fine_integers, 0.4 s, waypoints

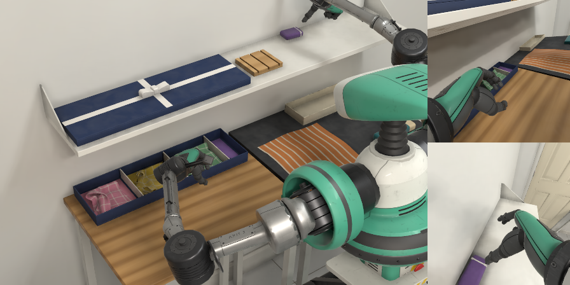R 740 -382 1171, 54 -5 -84, -1 -100 5, 94, tips 15 -8 124, 24 101 126, 7 101 126, -10 40 66, -22 39 60. L 518 209 915, -1 -48 -88, -82 50 -27, 35, tips 15 -22 124, 24 -72 125, 6 -72 125, -10 -40 66, -21 -39 59. Base. Camera -701 983 2119, 67 -44 -60, -55 -83 0
74007,-38219,117138,29640,127,8724,9390,1514,-757,12443,2390,10126,12570,651,10141,12555,-1007,4031,6618,-2162,3922,5973,51801,20931,91488,13147,-25163,6333,3547,1500,-2165,12423,2361,-7216,12529,645,-7208,12539,-982,-4048,6587,-2135,-3927,5947,0,0,0

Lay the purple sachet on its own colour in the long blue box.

75730,-32639,116005,29641,181,8775,9348,1463,-768,12377,2399,10074,12573,647,10157,12506,-1011,3980,6612,-2111,3940,5881,51840,21003,91455,13152,-25156,6328,3529,1508,-2182,12426,2347,-7172,12544,645,-7198,12536,-986,-4058,6558,-2077,-3951,5942,4,-84,-3
